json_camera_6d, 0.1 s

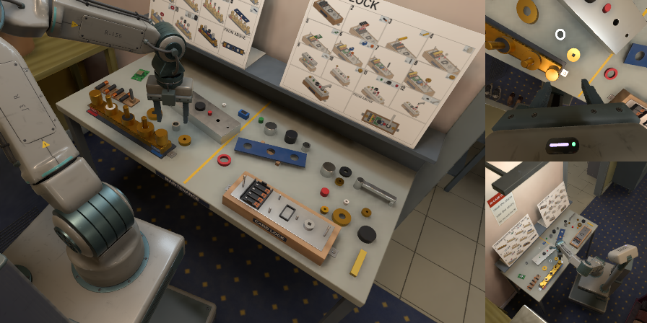R -194 -122 897, -11 65 75, 99 5 10, 60. Base. Camera 745, 11 -66 -75
{"arm": {"position": [-0.194, -0.122, 0.897], "rotation": [-0.026, -0.755, 0.655, 0.994, 0.049, 0.096], "gripper": 0.060}, "base": [0.000, 0.000, 0.000]}

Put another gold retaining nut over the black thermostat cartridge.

{"arm": {"position": [-0.133, -0.098, 0.885], "rotation": [-0.436, -0.708, 0.555, 0.894, -0.267, 0.361], "gripper": 0.060}, "base": [0.000, 0.000, 0.001]}
